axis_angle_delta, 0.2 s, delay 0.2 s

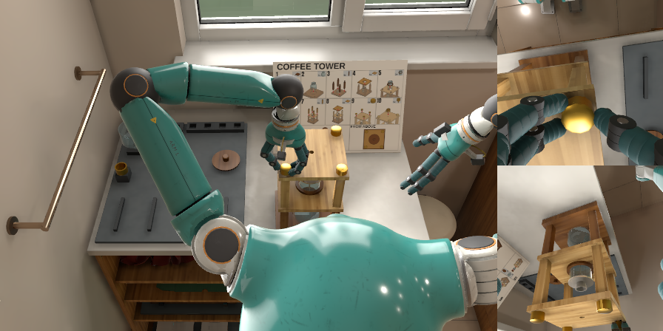R 328 -171 1133, 14 53 -84, -97 24 0, 126, tips 0 -75 146, 12 74 147, -12 74 147. L 318 128 1109, 4 -1 -100, 11 99 0, 20, tips 0 19 145, 12 -18 147, -12 -18 147. Base. Camera -471 95 1971, 67 10 -74, 11 -99 -4

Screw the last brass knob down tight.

right position: 0.0 0.0 0.0
left position: 0.1 0.1 -0.1; rotation: 0.00 0.00 -1.00 37.0; gripper: 0.4; thumb: 0.0 -1.2 -0.5; index: 0.0 1.1 -0.4; middle: 0.0 1.1 -0.4
base: 0.0 0.0 0.0
